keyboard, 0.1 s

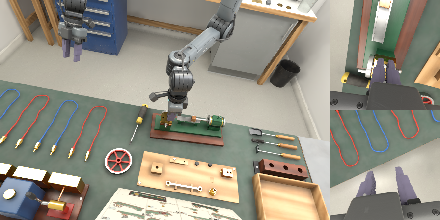R -315 567 674, -16 91 -39, -92 0 39, 40. L 114 670 481, 0 100 0, -1 0 -100, 8. Base. Camera 768, 10 79 60, 99 -13 0

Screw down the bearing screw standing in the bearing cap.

L> a1 e13 x8
